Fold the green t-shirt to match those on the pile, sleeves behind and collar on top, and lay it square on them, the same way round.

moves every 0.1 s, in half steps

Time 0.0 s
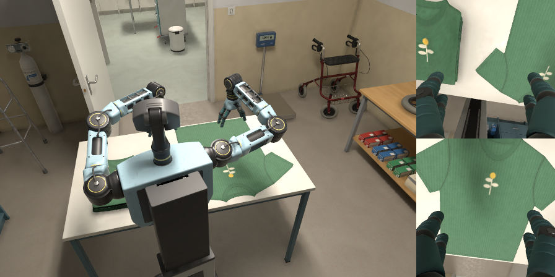C539 R528725559500600500408500460112t519434631i519566631m481566631r481434631e570698501 L439725541500600500592500540112t519566631i519434631m481434631r481566631e389676483

R499498496 L499498496
B500499500
B498496499
B496491499
B494486498
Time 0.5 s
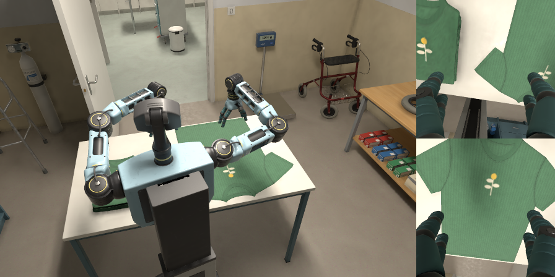C539 R530725558500600500408500460112t519434631i519566631m481566631r481434631e572698501 L442725541500600500592500540112t519566631i519434631m481434631r481566631e391676483

B493481497
B491477496
L500500498 B490473496
B488469496
R498498498 B486465495
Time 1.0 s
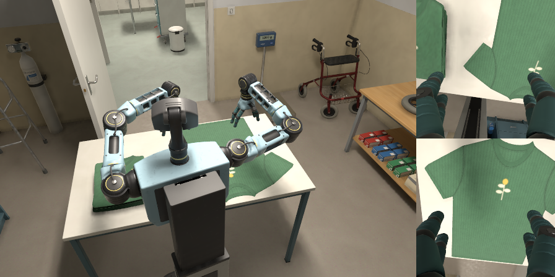C539 R547725558500600500408500462112t519434631i519566631m481566631r481434631e586698500 L458725542500600500592500538112t519566631i519434631m481434631r481566631e406676484

B485461495
B484457494
B482454493
B480451493
B479448493
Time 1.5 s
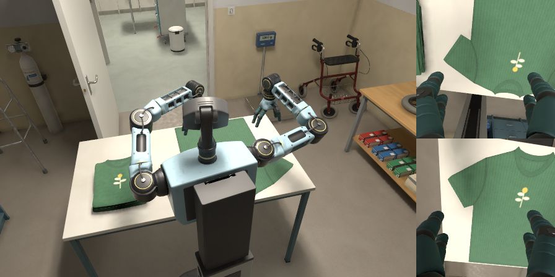C539 R576725557500600500407500464112t519434631i519566631m481566631r481434631e613698498 L487725543500600500593500536112t519566631i519434631m481434631r481566631e431676486

B479445492
B478443491
B477441491
B476439492
B475438491
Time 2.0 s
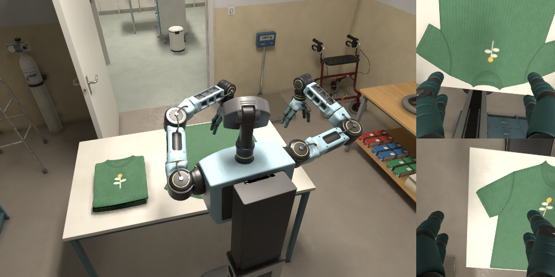C539 R613725554500600500406500467112t519434631i519566631m481566631r481434631e647698494 L523725543500600500594500533112t519566631i519434631m481434631r481566631e466676488

B475437491
B475436491
B475436491
B474436490
B474436490
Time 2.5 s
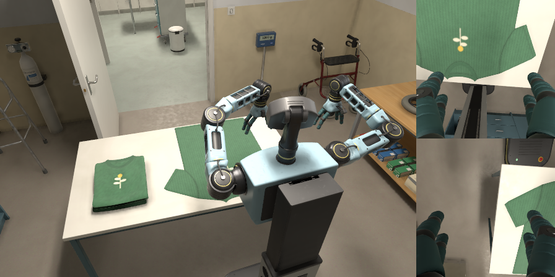C539 R654725550500600500405500470112t519434631i519566631m481566631r481434631e685698489 L563725542500600500595500530112t519566631i519434631m481434631r481566631e503676489

B475436491
B476437491
B476439491
B476441492
B477442492
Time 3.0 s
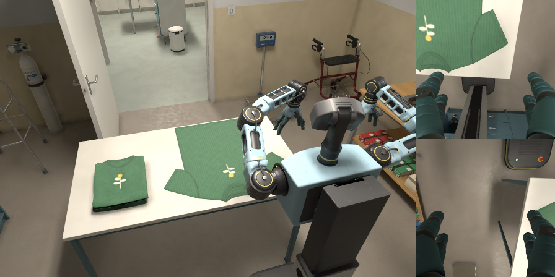C539 R692725545500600500404500473112t519434631i519566631m481566631r481434631e722698482 L602725539500600500596500527112t519566631i519434631m481434631r481566631e540676488

B478444492
B479447492
B480450493
B482453493
B483456494
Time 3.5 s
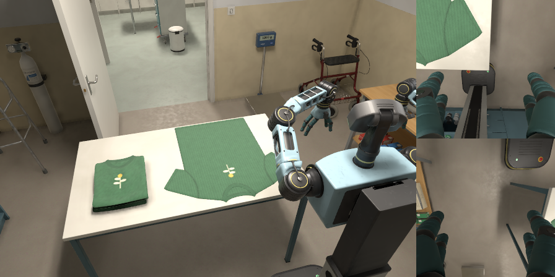C539 R724725539500600500403500476112t519434631i519566631m481566631r481434631e753698476 L634725536500600500597500524112t519566631i519434631m481434631r481566631e572676487

B484460494
B486463495
B487467495
B489471496
B490476496
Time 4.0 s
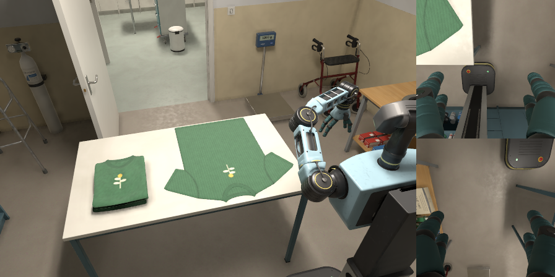C539 R745725535500600500403500477112t519434631i519566631m481566631r481434631e774698471 L655725534500600500597500523112t519566631i519434631m481434631r481566631e593677486

B492480497
B494485498
B496489499
B498494499
hold
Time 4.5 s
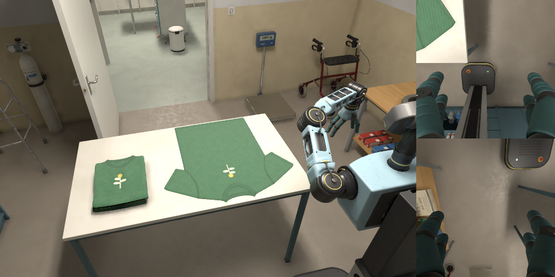C539 R752725534500600500402500478112t519434631i519566631m481566631r481434631e782698469 L662725533500600500598500522112t519566631i519434631m481434631r481566631e601677485

hold
hold
hold
hold
hold
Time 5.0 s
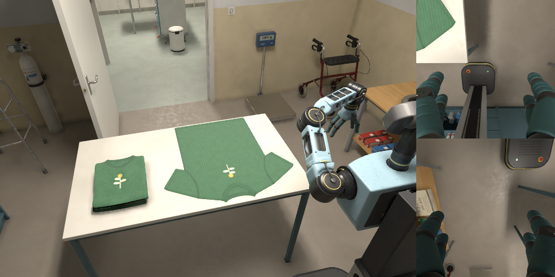C539 R752725534500600500402500478112t519434631i519566631m481566631r481434631e782698469 L662725533500600500598500522112t519566631i519434631m481434631r481566631e601676485

B500498503
B500494508
B501489515
B501484522
B501479529
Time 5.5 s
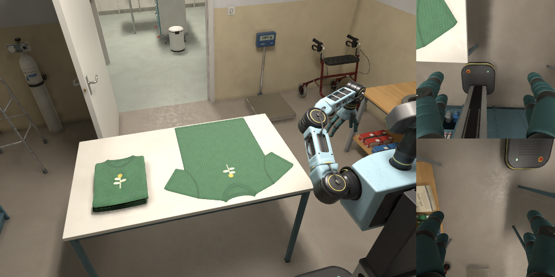C539 R751725539500600500404500473112t519434631i519566631m481566631r481434631e784698475 L660725534500600500596500527112t519566631i519434631m481434631r481566631e603677484

B502474535
B503469542
B503465548
B503461554
B504457559
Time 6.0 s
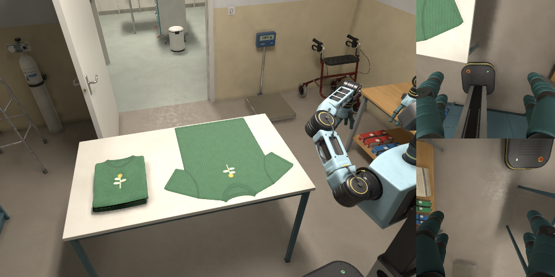C539 R746725558500600500410500457112t519434631i519566631m481566631r481434631e789698499 L658725538500600500590500543112t519566631i519434631m481434631r481566631e609677479

B505453564
B506450568
B506447573
B506445577
B507442580
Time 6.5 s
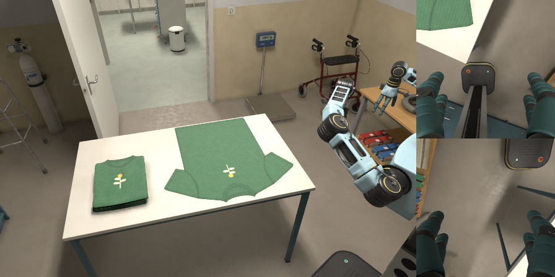C539 R732725586500600500424500435112t519434631i519566631m481566631r481434631e789698538 L652725543500600500576500565112t519566631i519434631m481434631r481566631e619677473

B508440582
B508439584
B507438586
B508437588
B508436588
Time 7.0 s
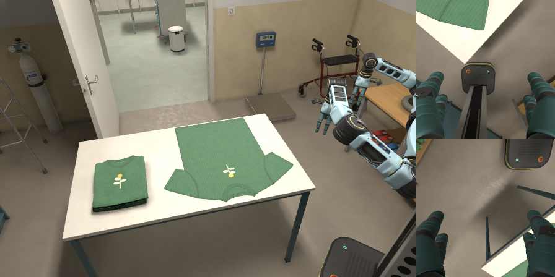C539 R706725612500600500448500415112t519434631i519566631m481566631r481434631e775698584 L643725546500600500552500585112t519566631i519434631m481434631r481566631e634677470

B508437587
B508437587
B508438586
B507439584
B507441581
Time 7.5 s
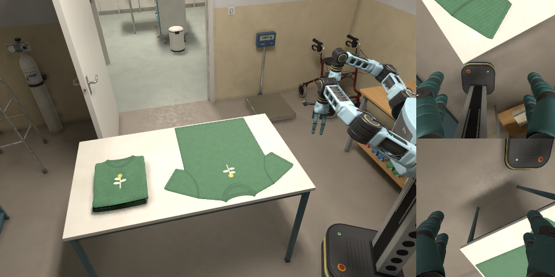C539 R673725629500600500476500403112t519434631i519566631m481566631r481434631e748698624 L634725547500600500523500597112t519566631i519434631m481434631r481566631e649677471

B507443578
B506446575
B506449571
B505452567
B505455562
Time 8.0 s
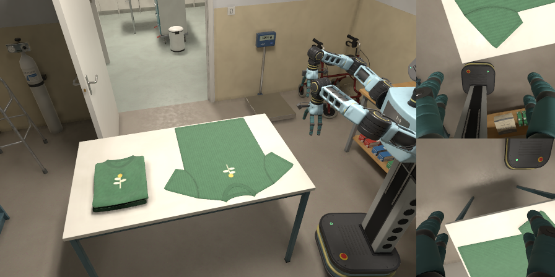C539 R643725634500600500503500400112t519434631i519566631m481566631r481434631e715698650 L626725545500600500497500600112t519566631i519434631m481434631r481566631e660677476

B504459557
B503462552
B503467546
B502471539
B502476532
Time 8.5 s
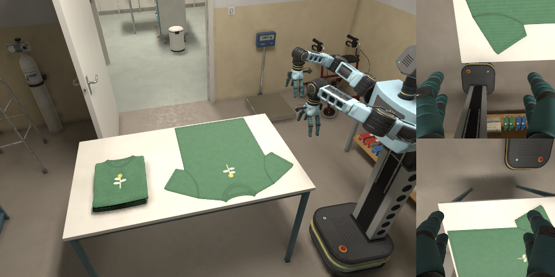C539 R623725634500600500520500402112t519434631i519566631m481566631r481434631e690698662 L622725543500600500480500598112t519566631i519434631m481434631r481566631e668676481

B501481526
B501486520
B501491512
B500496505
B501496501
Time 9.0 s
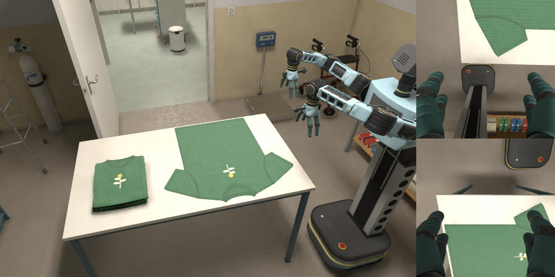C539 R617725633500600500525500403112t519434631i519566631m481566631r481434631e681698665 L620725543500600500475500597112t519566631i519434631m481434631r481566631e670676483

B503490500
B506481500
B508472500
B510465500
B512458500
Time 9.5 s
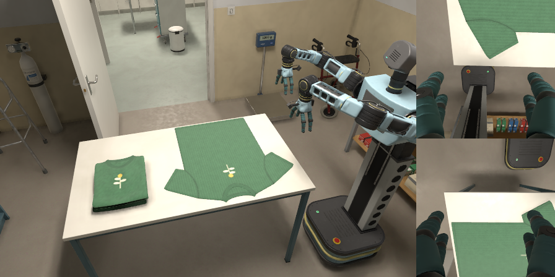C539 R610725645500600500525500403112t519434631i519566631m481566631r481434631e675698675 L614725554500600500475500597112t519566631i519434631m481434631r481566631e664677494

B514452500
B515448500
B516445500
B517442500
B518440501
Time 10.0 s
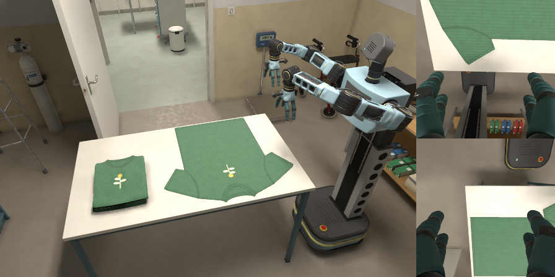C539 R595725670500600500525500403112t519434631i519566631m481566631r481434631e660698700 L599725580500600500475500597112t519566631i519434631m481434631r481566631e649677518

B518441500
B517443500
B516445500
B515449501
B513454500
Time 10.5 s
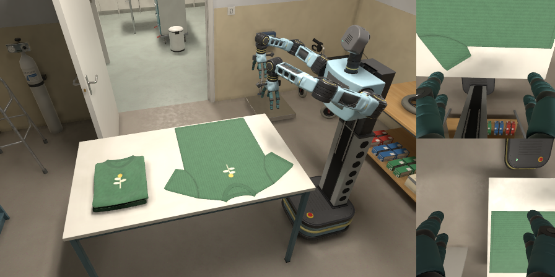C539 R579725696500600500525500403112t519434631i519566631m481566631r481434631e644698726 L583725606500600500475500597112t519566631i519434631m481434631r481566631e634676544

B512460500
B510467500
B508474500
B505482500
B502491500
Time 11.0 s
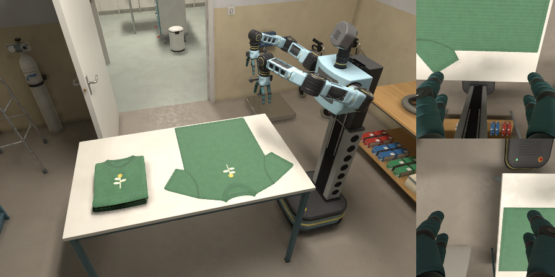C539 R572725709500600500525500403112t519434631i519566631m481566631r481434631e636698741 L575725619500600500475500597112t519566631i519434631m481434631r481566631e625676559

hold
hold
hold
hold
hold
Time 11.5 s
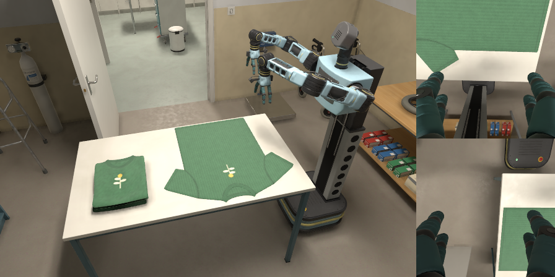C539 R572725709500600500525500403112t519434631i519566631m481566631r481434631e636698741 L576725618500600500475500597112t519566631i519434631m481434631r481566631e625676560

hold
hold
hold
R494504487500490500500t500501500i500499500m500499500r500501500 L503506476500490500500t500499500i500501500m500501500r500499500
R483512478500482500500t500505502i500492503m500492503r500508503 L500512456500482500500t500494502i500508503m500508503r500491503
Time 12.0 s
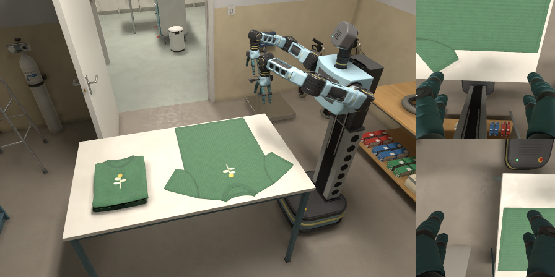C539 R571725708500600500527500404112t519435631i519565631m481565631r481435631e635698741 L576725617500600500473500596112t519565631i519435631m481435631r481566631e625676559

R474520468500472500500t500504500i500496500m500496500r500504500 L498520435500472500500t500496500i500505500m500505500r500495500
R469522462500468500500t500505502i500491503m500491503r500509503 L498524423500468500500t500494502i500509503m500509503r500491503
R467524458500464502500t500513503i500479504m500479504r500521504 L498526417500464500500t500487503i500521504m500521504r500479504
R463528455500462502500t500502499i500499499m500499499r500501499 L499528413500462500500t500497499i500501499m500501499r500498499
R461532455500460502500i500504497m500504497r500496497 L498532407500460500500t500501498r500503497
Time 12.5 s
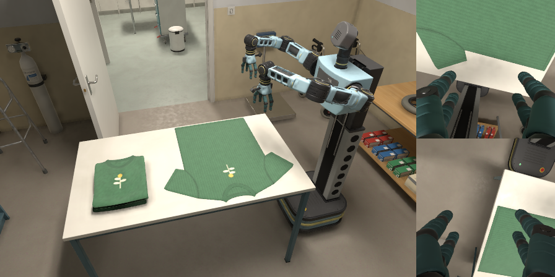C539 R564731701501600500549500413092t519444633i519552634m481552634r481448634e629696738 L574731602500600500451500587091t519555633i519448634m481448634r481551634e627678546

R460536453500458502500t500501497i500503496m500503496r500497496 L496536403500458500500t500499497i500498496m500498496r500503496
R458538450500456502500t500502500i500498500m500498500r500502500 L497540399500456500500t500497500i500504500m500504500r500496500
R456542448500454502500t500512502i500482502m500482502r500518502 L497544397500456500500t500487502i500519502m500519502r500481502
R456546448500454502500t500504500i500498499m500498499r500502499 L497546395498454500500t500496499i500502499m500502499r500497499
R458548450500454502500t500507499i500495498m500495498r500505498 L495550395498454500500t500493499i500504498m500504498r500495498
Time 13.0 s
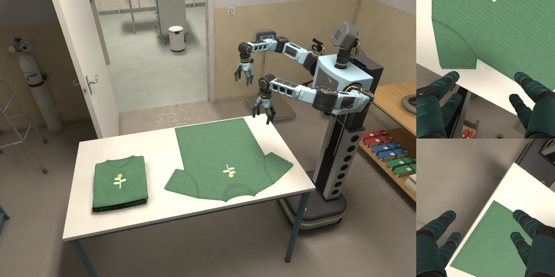C539 R555740691501600500574499433081t519451632i519547633m481547633r481453633e620694732 L573739581500600500426499568078t519548632i519454633m481454633r481545633e631681532

R458552450500454502500t500500499i500501499m500501499r500499499 L495552395498454500500t500499499i500501499m500501499r500499499
R460554451500454502500t500510500i500485500m500485500r500515500e455498460 L497556397500454500500t500488500i500518499m500518499r500482499
R460556451500454502500t500503499i500497499m500497499r500503499 L497558397500454500500t500496499i500503499m500503499r500497499
R462558453500454502500t500503499 L497560399500454500500t500496499i500502499m500502499r500498499e523522461
R463560455500456502500i500501499m500501499r500499499 L496562403498456500500i500497499m500497499
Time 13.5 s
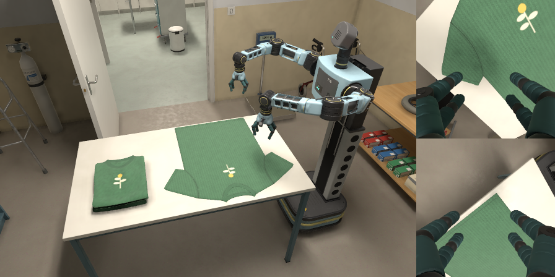C539 R546751681501600500592499460071t519456631i519543631m481543631r481457631e611694724 L571751560500600501408500540065t519541631i519460631m481460631r481539631e636686521

R467562458500458502500t500506500i500491499m500491499r500509499 L496564407498458500500t500499500i500501500m500501500r500499500
R469564462500460502500t500505500i500496500m500496500r500504500 L497564413498460500500t500495501i500507500m500507500r500493500
R472564464500462502500t500508500i500490500m500490500r500510500 L498566417500462502500t500499500i500501500m500501500r500499500
R476566469500464502500t500501500i500499500m500499500r500501500 L498566423500464502500t500495500i500506500m500506500r500494500
R479564471500466502500i500501500m500501500r500499500 L499566427500466502500t500501500i500499500m500499500r500502500
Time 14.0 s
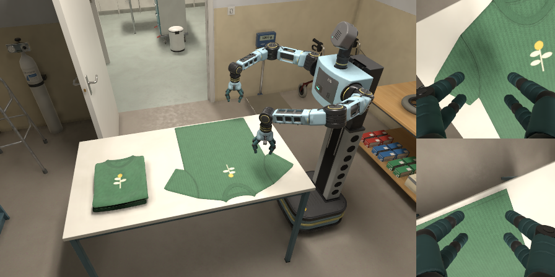C539 R539765673501600500599499487057t519463631i519535631m481535631r481465631e603698716 L570765543500600500401500513057t519537631i519464631m481464631r481535631e640691516

R481564473500470502500t500499500 L498564435500470500500t500501500
R485564476500472502500 L500564439498472500500t500501500
R487564478500474502500 L499564445498474500500
R490562483500476502500e480524465 L498562449498476502500
R492562485500478502500e482520465 L500562456500478502500
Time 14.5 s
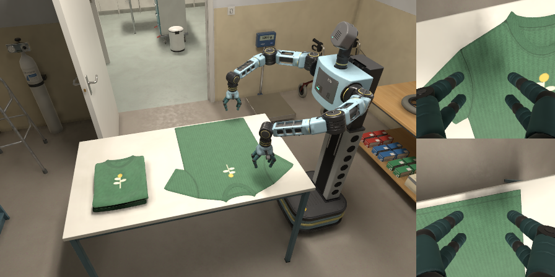C539 R536778669500600500600500507060t519462631i519538631m481538631r481462631e599704709 L569778531500600500400500494059t519538631i519462631m481462631r481538631e640698514

R494560485500480502500e486522468 L501562460500480502500
R494558487500482502500 L500560466500482502500
R493556489500484500500 L500556470500484500500
R495554491500486500500 L501552474500486500500
R499550494500488500500 L501548478500488500500
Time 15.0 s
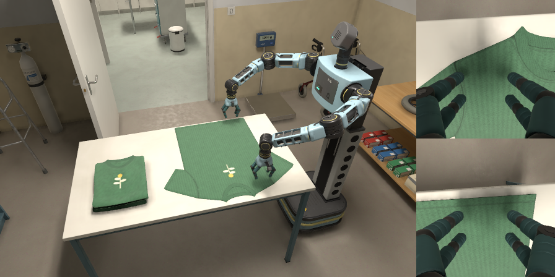C539 R534790666501600500598499519060t519462631i519538631m481538631r481462631e597709703 L568790524500600500402500482059t519538631i519462631m481462631r481538631e639705515

R501544494500490502500 L501544480498490502500
R502538496500492502500 L502540484498490502500
R500526498500494502500 L501526490
hold
hold
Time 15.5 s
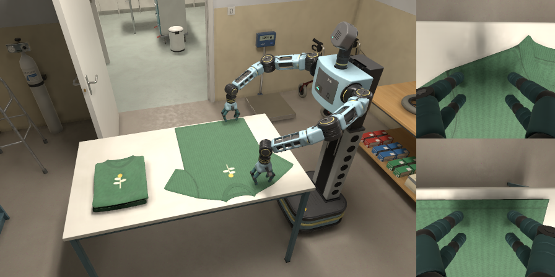C539 R533797666500600500597500523060t519462631i519538631m481538631r481462631e596713700 L568797521500600500403500476059t519538631i519462631m481462631r481538631e638709517

L504500501
hold
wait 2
R504498501
R506496501 L504496501
hold
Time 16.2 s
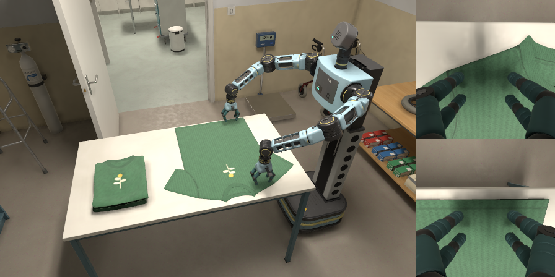C539 R534797666500600500597500523060t519462631i519538631m481538631r481462631e596713701 L568797521500600500403500477059t519538631i519462631m481462631r481538631e638709517

hold
hold
hold
R502500498 L502502500
R502504498 L502504500
R502510498 L502510502
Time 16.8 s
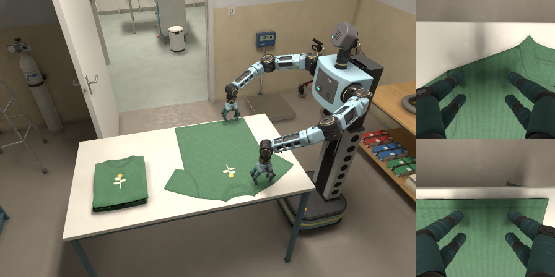C539 R534797666500600500597500523060t519462631i519538631m481538631r481462631e596713701 L568797521500600500403500477059t519538631i519462631m481462631r481538631e638709517

R502514498 L502514502
R502518498 L501520504
R502522496 L501522504
R502522496 L502522502
R502520498 L502520502
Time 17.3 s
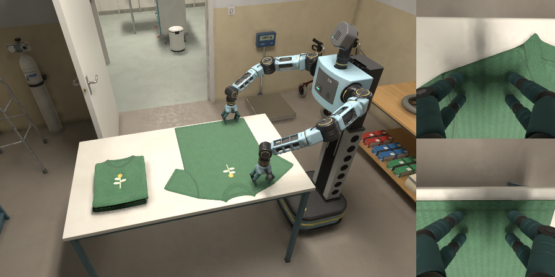C539 R534801665500600500597500523060t519462631i519538631m481538631r481462631e596715699 L568802522500600500403500476059t519538631i519462631m481462631r481538631e637712518

R502516498 L502516502
R502510498 L502510502
hold
hold
R502500500
hold
